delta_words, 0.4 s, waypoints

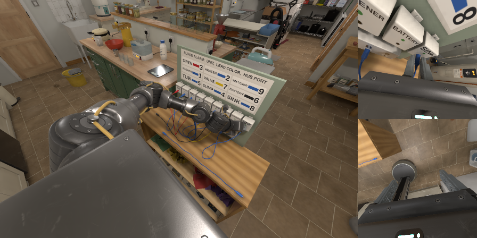R 509 304 -135, 0 100 0, 67 0 -74, 110. L 324 543 440, 79 54 28, 59 -57 -57, 15. Base. Head 48 47. Camera 745, 0 73 68, 100 0 0

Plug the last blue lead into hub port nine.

R left 1 up 1 near 1 tipaway 0 L left 6 up 3 near 2 tipaway 0 open 11 B500500500 E499500
